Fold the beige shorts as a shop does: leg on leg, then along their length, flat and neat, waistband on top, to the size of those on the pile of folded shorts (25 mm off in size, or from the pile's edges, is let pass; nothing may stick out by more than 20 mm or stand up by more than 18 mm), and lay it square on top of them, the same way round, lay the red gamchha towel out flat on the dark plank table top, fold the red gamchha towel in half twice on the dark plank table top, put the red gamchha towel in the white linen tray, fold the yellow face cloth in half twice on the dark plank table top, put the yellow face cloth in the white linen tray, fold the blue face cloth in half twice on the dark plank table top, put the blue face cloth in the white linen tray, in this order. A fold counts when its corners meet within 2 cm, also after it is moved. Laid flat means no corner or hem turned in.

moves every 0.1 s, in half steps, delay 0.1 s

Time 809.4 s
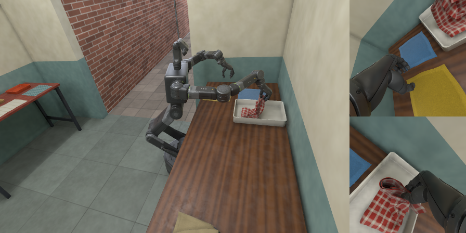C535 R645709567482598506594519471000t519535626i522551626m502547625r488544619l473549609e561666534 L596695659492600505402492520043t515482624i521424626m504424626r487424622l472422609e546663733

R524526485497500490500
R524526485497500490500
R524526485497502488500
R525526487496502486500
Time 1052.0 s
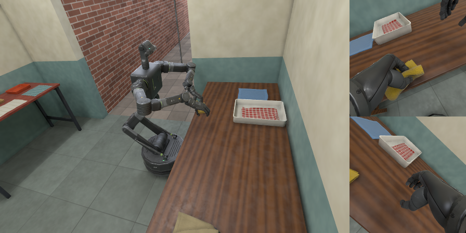C535 R526716551513599507599487496048t515516625i521579625m504580626r487579621l473582610e428658509 L520734608487593465406500534004t514463624i518442626m505445626r488449621l473448609e515684712

R502504520497472499500t500500499i500498500m500498500r500498500 L503500501500504500500
R504504520499472496500t500499500l500498500e507496502 L503498501500504500500
R505504522499472496500t500499500i500498500m500498500r500498500e509496503 L503498501500504500500
R503506522499472496500t500504500i500498500l500498500e512498505 L501498502500504500500
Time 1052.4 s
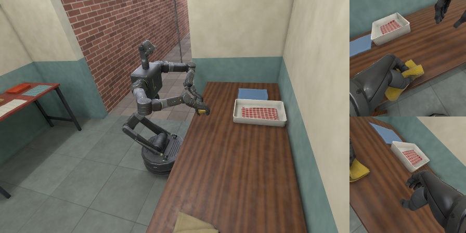C535 R526717555513599508598486515044t515518624i521576626m504577626r487577621l473580610e429658509 L521734608486593466407500537004t515463624i518442626m505445626r488449621l473448609e515684712

R504504524499472496500t500502500m500498500r500498500l500499500e512498505 L503498501498504501500
R503508522499472496500t500503500i500497500l500498500 L501500502498504501500
R504506524499472496500t501508499i500495499m500497499r500498500l500498500 L503498501500504500500
R504506524499472496500t500502500i500499500m500499500 L502498499500504500500
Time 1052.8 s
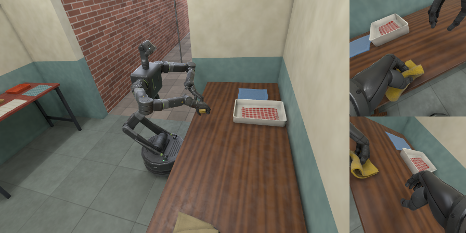C535 R527719559514599510593484533040t515520624i521574626m504575626r487575621l472578610e431657510 L521734608485593465408500539004t515463624i518442626m505445626r488449621l473448609e515683713

R504506524499472496500i501500500m500498500r500498500l500499500 L502498499500506500500
R504506526498472494500i500501500l500498500 L503498501500506500500
R502508527498472494500t500499500i500499500m500498500r500498500 L503496503500506500500
R503508528500472494500t500504500i500498500m500499500l500498500 L503498501500506500500
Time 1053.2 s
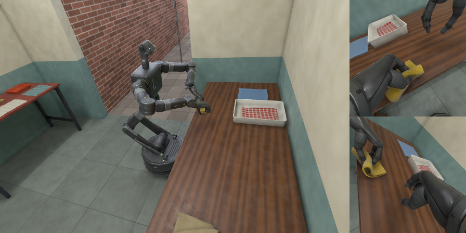C535 R528720563514598512584482550035t515522624i521572625m504572625r487573621l472576610e434660511 L522734607484593466410500543004t515463624i518442626m505445626r488449621l473448609e515683713

R505508528500472494500t500501500m500498500 L504498501500506500500
R505510530500472494500t500503500r500499500l500498500 L504498501500506500500
R504510532500472494500t500508498i500496499m500497499r500498500l500498500 L504498501500506500500
R504512532501472496500t500501500i500499500m500499500 L503498501500506500500
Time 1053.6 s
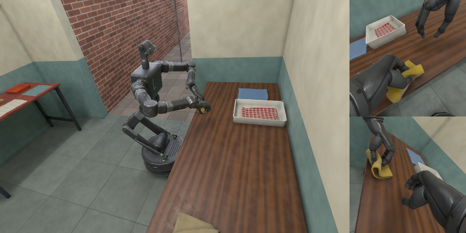C535 R530722569516598515572478566031t515524624i521570625m504570625r487571621l472573610e437665512 L523734607482593467411500546004t515463624i518443626m505445626r488449621l473448609e515682714

R504512532503472495500t500504499i500497500m500498500r500498500l500498500 L503498501
R504514532503472495500t500497501i500501501m500501501 L502498499500504500500
R505514534500472494500t500504500i500498500m500499500r500498500l500498500e527524519 L502498499500504500500
R503516537501472496500t500498501i500499500m500498500e532520521 L500498500500504500500r500502499
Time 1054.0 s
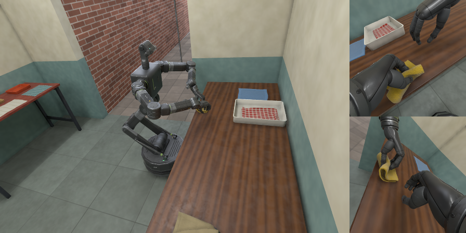C535 R531725575516597519558475578025t515528624i521568625m504569625r487569621l472571610e441672515 L524734607482593468413500549004t515463624i518443626m505445626r488449621l473448609e515681714

R503516537501472496500t500503499i500497499r500498500l500498500 L501498502
R504522539499472498500t500498500i500499500m500498500 L499500503500502500500
R504522539499472498500t500503500i500499500
R503524535500478500500t500499501m500499500
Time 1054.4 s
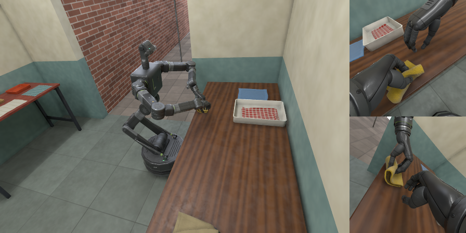C535 R532729582514596522541474587022t515529624i521566625m504567625r487567621l472569610e448676519 L524734607481593468414500551004t515463624i518443626m505445626r488449620l473448609e515681714

R500520527500484500500t500503500i500498500m500498500
R499510515500490500500t500498500i500500501m500499500
Ri500501500
R498498501i500501500m500501500
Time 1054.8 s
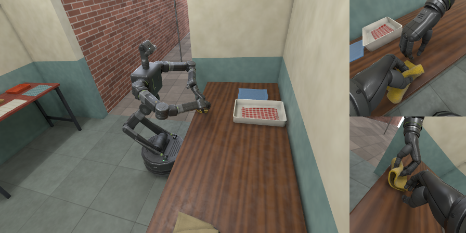C535 R532733588511596524530474592020t515530624i521565625m504565625r487567621l472569610e452680524 L524734607481593468414500551004t515463624i518443626m505445626r488449620l473448609e515681714

hold
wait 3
R499498498
hold
hold
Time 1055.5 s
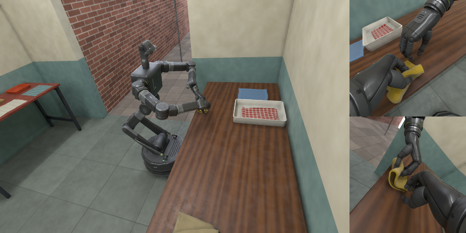C535 R532733588511596524529474592023t515528624i521566625m504566625r487567621l472569610e452680524 L524734607481593468414500551004t515463624i518443626m505445626r488449620l473448609e515681714

R498498501
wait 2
R500500506
R502500514
R505504523498502501500
R509506527
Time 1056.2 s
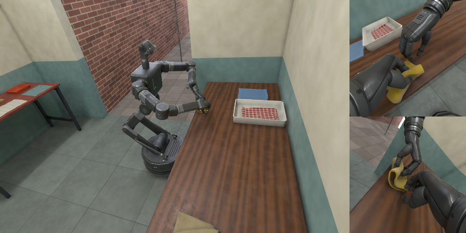C535 R532734589511596524529474592023t515528624i521566625m504566625r487567621l472569610e453681524 L524734607481593468414500551004t515463624i518443626m505445626r488449620l473448609e515681714

R509510529
R507514523
R506516517
R504514511
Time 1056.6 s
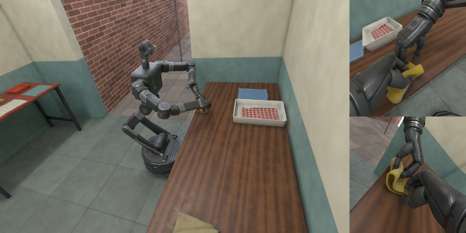C535 R534736593511597523530475592023t515528624i521566625m504566625r487567621l472569610e456682527 L524734607481593468414500551004t515463624i518443626m505445626r488449620l473448609e515681714

hold
hold
hold
hold
hold
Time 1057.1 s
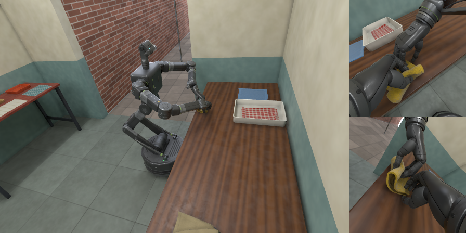C535 R535738595511597523530475592023t515528624i521566625m504566625r487567621l472569610e457683528 L524734607481593468414500551004t515463624i518443626m505445626r488449620l473448609e515681714

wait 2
R498500501
R498502501e503496501
hold
R501502502
hold
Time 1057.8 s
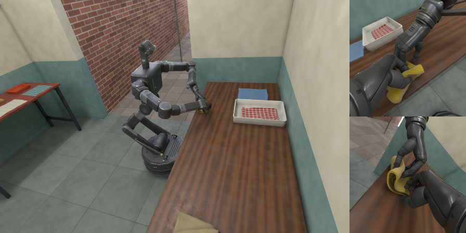C535 R535738595511597523530475592023t515528624i521566625m504566625r487567621l472569610e457682528 L524734607481593468414500551004t515463624i518443626m505445626r488449620l473448609e515681714

R498504501
R498502501
R498504501
R498504501502498499500
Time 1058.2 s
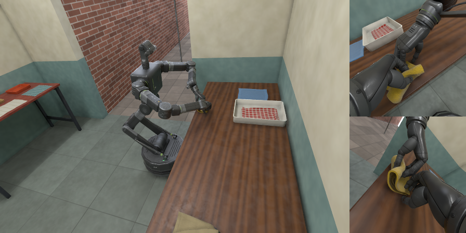C535 R535739595511597523530475592023t515528624i521566625m504566625r487567621l472569610e457683528 L524734607481593468414500551004t515463624i518443626m505445626r488449620l473448609e515681714

R498504501
R498504501
R498504501
R498504501i499500500
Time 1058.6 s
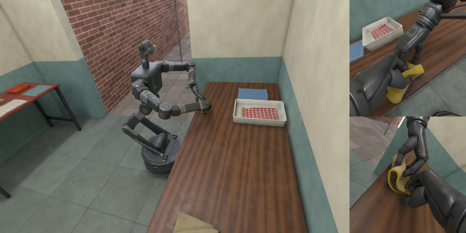C535 R535740595511596524529473592023t515528624i521566625m504566625r487567621l472569610e457684529 L524734607481593468414500551004t515463624i518443626m505445626r488449620l473448609e515681714

R498504501
R498498501
hold
hold
Ri501500500
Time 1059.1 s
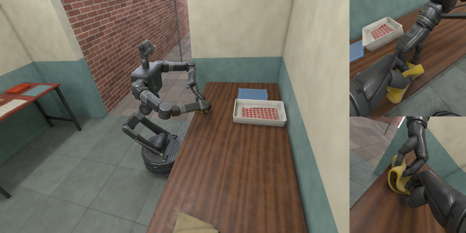C535 R535740595511596524529473592023t515528624i520566625m504566625r487567621l472569610e457684529 L524734607481593468414500551004t515463624i518443626m505445626r488449620l473448609e515681714

Rm500499500
hold
Lt504466484i501522491
Lt502475490i501516494m499507496r500499500l500498500
L496498501t500492498i501505498m499500499r500494501l500493501
L493498504t499503500i500497499m499495500r500491501l501493500
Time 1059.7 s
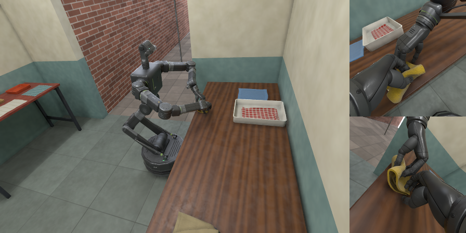C535 R535740595511596524529473592023t515528624i521566625m504565625r487567621l472569610e457684529 L524734607481593468414500551005t516464624i520442626m504444626r487448621l473447609e515681714

L491498505t499501500i501500499m500497500l500493500
Ri500499501 L489496506t499506500i500495499m500493499r500491500l499491500
Rm501500501 L487496506497500499500t499502499i500499499m501497499r500497500l499495500
L486496509497500497500t499507499i500493499m500493499r500494500l500492500
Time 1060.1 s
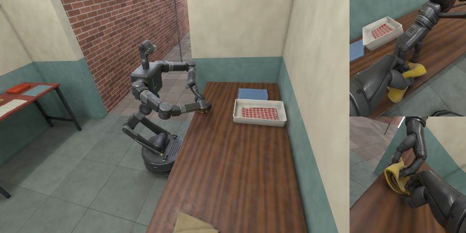C535 R535740595511596524529473592022t515528624i521565626m504565625r487567621l472569610e457684529 L522734608481593468414500551016t515469625i521437626m504437625r487437621l473436609e515681715

L482496510498498492500t499504499i500497499m500498500r500498500l500497500
L478496511498494486500t500509499i500492499m500494500r500493500l500493500
Ri500500499m499500499 L475496512496490480500t500504500i500496500m500496500r500495500l500496500
Rm499501499 L475498514493490479500t500507501i500493501m500492500r500491500l500491500
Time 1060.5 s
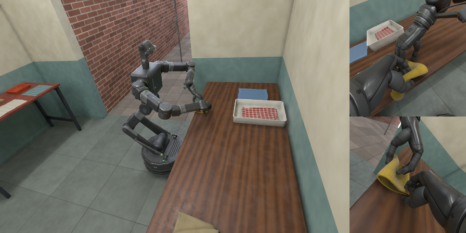C535 R535740595511596524529473592022t515528624i521565626m505565626r487567621l472569610e457684529 L519733610488593466413507549030t515476624i521430624m504432625r487432621l473429609e513683717

Ri499501499 L475498514493490479500t500504501i500496501r500494500l500495500
L475498514493492479500t500507500i500493500m500492500r500492500l500492500
L475498512495492478500t501502500i500498500m500497500r500497500l500497500
L476500512495492478500t501505500i500495500m500495500r500495500l500495500e491524499
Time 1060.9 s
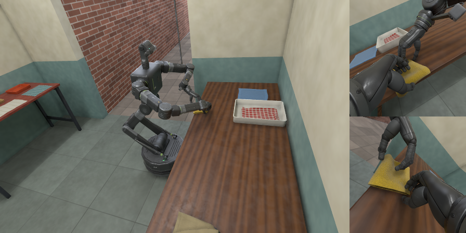C535 R535740595511596524529474592023t515528624i520566625m504566625r487567621l472569610e457684529 L515733612504592461412521543044t515483624i521423625m504423625r487423621l473421609e511689719

L476500512496492480500t500503500i500497500m500498500r500498500e492522496
L477500514494494481500t500505500i500495500m500496500r500496500l500496500e491524499
Ri501499501 L478500516496494480500t500503500i500497500
Rm500499500 L480500517495492478500t500503500i500497500m500497500r500497500l500497500
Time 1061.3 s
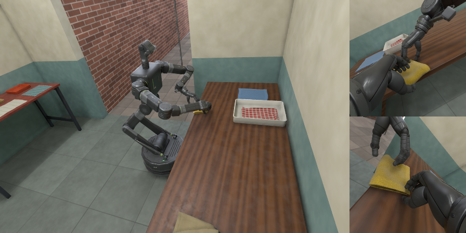C535 R535740595511596524529473592023t515528624i520566625m504566625r487567621l472569610e457684529 L511733615518589459414535537053t515487624i521419625m504419625r487419621l473416609e509694718

L483498518495492478500t500502500i500498500m500497500r500497500
L484500522496492480500t500502500
L487502525498492480500t500502500i500499500l500499500
Rm500500501 L488504529498492480500
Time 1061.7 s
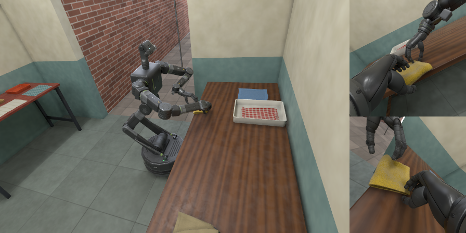C535 R535740595511596524529473592023t515528624i521565626m504566625r487567621l472569610e457684529 L509733619533584457418548531058t515490624i521417625m504416625r487416621l473414609e507700719

L490504533498492480500i500499500m500499500r500499500l500499500
L493506536500490479500e485514513
L495506535500490481500
L497504530501492483500
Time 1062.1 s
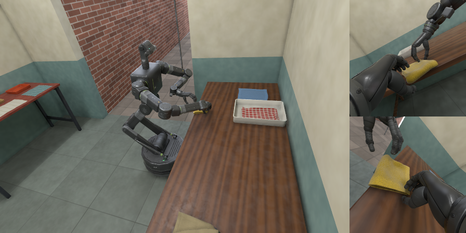C535 R535740595511596524529473592023t515528624i521565626m504566626r487567621l472569610e457684529 L508734625547578459424559526060t515491624i521416625m504415625r487415621l473412609e503704721

Ri500500499 L497504522501494489500
Rm501500499 L497502511500498494500
hold
hold
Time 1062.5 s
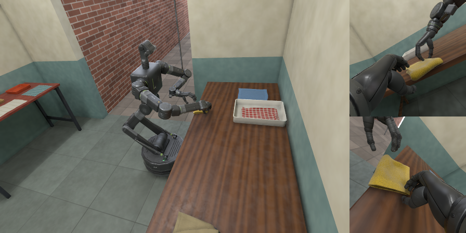C535 R535740595511596524529473592023t515528624i521566625m504565625r487567621l472569610e457684529 L508735629553575461427564524060t515491624i521416625m504415625r487415621l473412609e501705723

hold
R498490501
R496480501m499500500
R496472501
R497472503498500501500t500499501i500501501m499501501
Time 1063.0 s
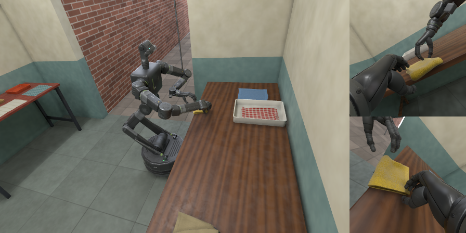C535 R535739595511596524529474592023t515528624i521566625m505566625r487567621l472569610e457683528 L508735629553575461427564524060t515491624i521416625m504415625r487415621l473412609e501705723

R496474508496500501500t500499500m500501500
R492480515494500502500t500498500i500502500m500503500r500502500l500502500
R487484525490498503500t500498500i500502500
R483486533487498504500t500498500i500502500r500502500l500502500
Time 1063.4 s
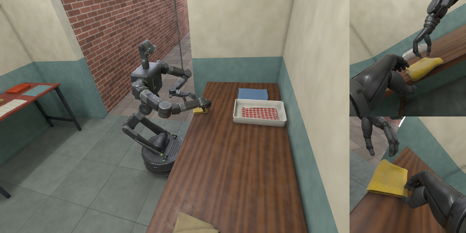C535 R534734596510597522530476592025t515527624i521567626m504567625r487567621l472569610e457680528 L508735629553575461427564524060t515491624i521416625m504415625r487415621l473412609e501705723

R478490543483498506500t500496500i500503500m500503500r500503500l500504500
R475492546481498506500t500497500m500502500l501503500
R476494543483498507500t500496500i500504500m500503500r500504500l501504500e525458519
R481496533487500506500
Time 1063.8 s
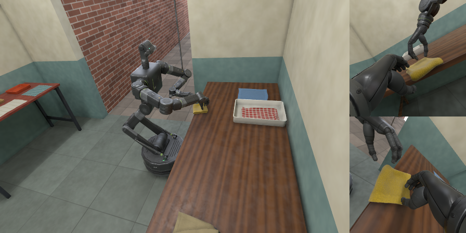C535 R530733603507599511529487595032t515523624i521570625m504570625r487571621l472573610e461674530 L508735629553575461427564524060t515491624i521416625m504415625r487415621l473412609e501705723

R489496518
hold
hold
hold
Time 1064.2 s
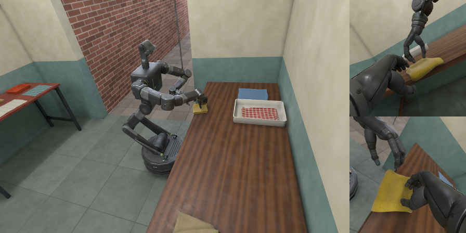C535 R528732607504600506529493595037t515521624i521573626m504572625r487573621l473575610e464669532 L508735629553575461427564524060t515491624i521416625m504415625r487415621l473412609e501705723

hold
R496500506498498501500 L498502507501498496500
R494502513494498502500m500501500r500501500 L498506513499498490500t500501500i500499500m500499500r500499500l500499500
R489504518492498501500 L495512518498496482500
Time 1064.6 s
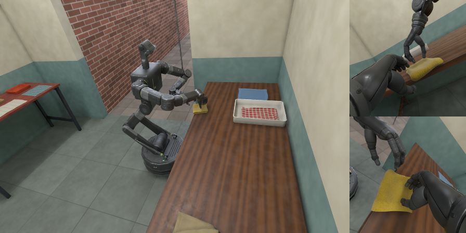C535 R528732607504600506529494595037t515521624i521573626m504572625r487573621l473575610e464669532 L508735629554574461428565524060t515491624i521416625m504415625r487415621l473412609e501705723

R486504523492498501500 L493514523497496478500
R487504519492498502500 L492516521496496476500e487518500
R490504516494498502500 L493514519496494474500
R493506511 L494514513496494474500e479528500
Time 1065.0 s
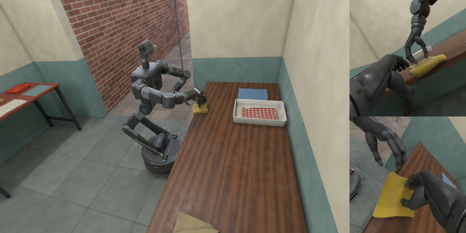C535 R526734611502600500528499596038t515521624i521573626m504573625r487574621l473575610e467667535 L507738634565566461437575521061t515492624i521415625m504414625r487414621l473411609e498708725

R494506506 L493514511496494474500e467534509
R493504504 L495512510494496475500e463534510
R495504504 L495512510494496475500e465534507
R497504503 L496512508494496475500e471530501
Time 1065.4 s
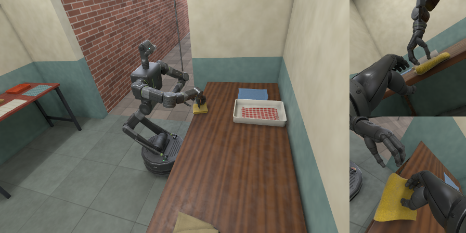C535 R525735613502600499527501596038t515521624i521573626m504573625r487574621l473575610e467667536 L507740636576552462450585516062t515492624i521415625m504414625r487414621l473411609e493714725

R498504501 L496512506494496475500e472528497
R498502501 L497508503495496478500e475524495
R498502501 L496506501497496484500e478520497
hold
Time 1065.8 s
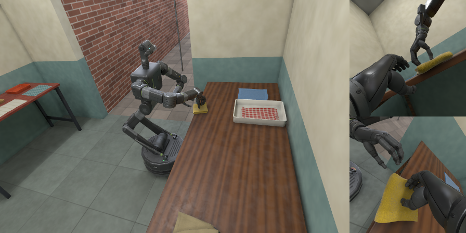C535 R525736613502600499527500596038t515521624i521573626m504573625r487574621l473575610e468668536 L507742637585537462465593511062t515492624i521415625m504414625r487414621l473411609e487720726

hold
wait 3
R497500499
R497502499
hold
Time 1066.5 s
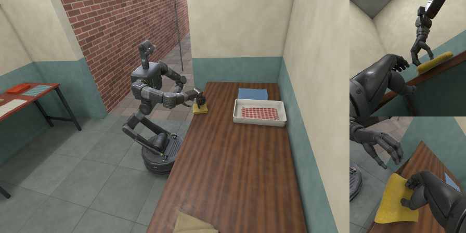C535 R525737613502600499527500596038t515521624i521573626m504573625r487574621l473575610e468668536 L507742637586534463467594510062t515492624i521415625m504414625r487414621l473411609e486721725

R498502501
R498502501
R497504499
R497502499
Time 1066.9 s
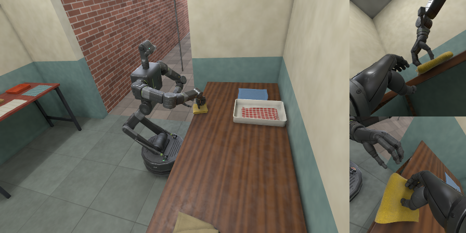C535 R525737613502600499527500596038t515521624i521573626m504573625r487574621l473575610e468668536 L507742637586534463467594510062t515492624i521415625m504414625r487414621l473411609e486721725

R497502499i500501500
R498504501t500499500
hold
R497504499
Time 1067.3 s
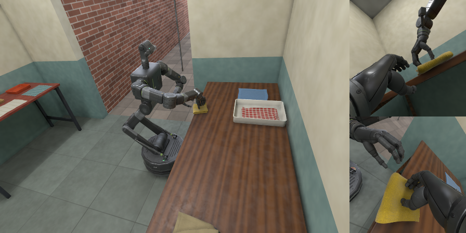C535 R525738613502600499527500596038t515521624i521573626m504573625r487574621l473575610e468669536 L507742637586534463467594510062t515492624i521415625m504414625r487414621l473411609e486721725

R497504499m501500500
R497506499
R498498501
hold
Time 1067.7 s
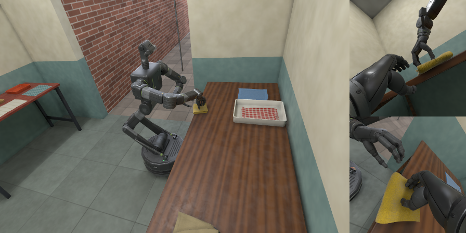C535 R525739613502600499527500596038t515520624i521573625m504573625r487574621l473575610e468669536 L507742637586534463467594510062t515492624i521415625m504414625r487414621l473411609e486721725

Rt501499500
R497500499
hold
Ri499501500
hold
R497502499m499501501
R499502503502502499500t500499501
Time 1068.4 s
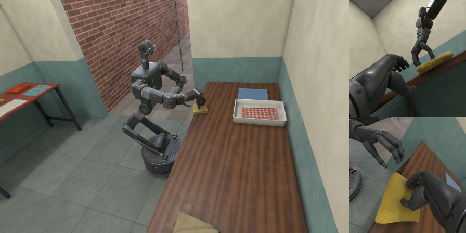C535 R525738613502600499527500596039t515520624i520574625m504573625r487574621l473575610e468669536 L507742637586534463467594510062t515492624i521415625m504414625r487414621l473411609e486721725

R500502506502504499500
R502500514501506502500
R505500522500510500500i501500500m500501500
R507500529500514500500i501501500
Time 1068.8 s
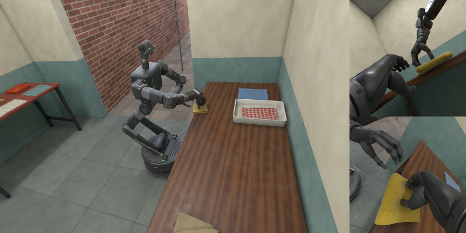C535 R525738615502600500530500595040t515519625i520573625m504573626r487574621l473575610e468669537 L507742637586534463467594510062t515492624i521415625m504414625r487414621l473411609e486721725

R507502534500514500500t501501500
R507502535500516500500
R507500535500516500500t501502499
R507500534500516500500e519480527
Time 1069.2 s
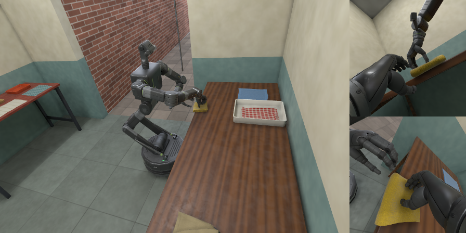C535 R527738621502600499540500592039t515519625i521573625m504573625r487574621l473575610e471667541 L507742637586534463467594510062t515492624i521415625m504414625r487414621l473411609e486721725

R507500534500514500500e517480528
R506502532500514500500e514482525
R506500525502512499500i500502500e514486525
R504502520500510500500m501502500e511490520
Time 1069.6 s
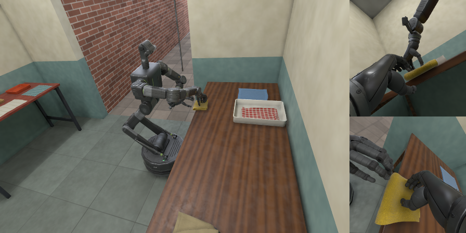C535 R528738627502600499548500588039t515520624i521573625m504573625r487574621l473575610e474663546 L507742637586534463467594510062t515492624i521415625m504414625r487414621l473411609e486721725

R502500514500508500500e509494516
R501500510t500502500i500501501e506496511
Rm500501500
hold
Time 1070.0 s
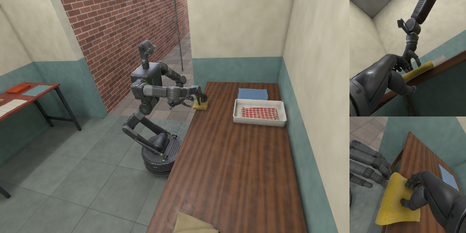C535 R529738629501600499552500585039t515520624i521574625m505574625r487574621l473575610e476662549 L507742637586534463467594510062t515492624i521415625m504414625r487414621l473411609e486721725

Rt500501500
hold
Rt500499500i500503500m500503501r500502500l500502500
R500484500t500498500
R501466497t500497500i500504500m499503501l500502500 L500498500
R502452487500502500500t500497500m499503500r500501500l500502500 L502498499
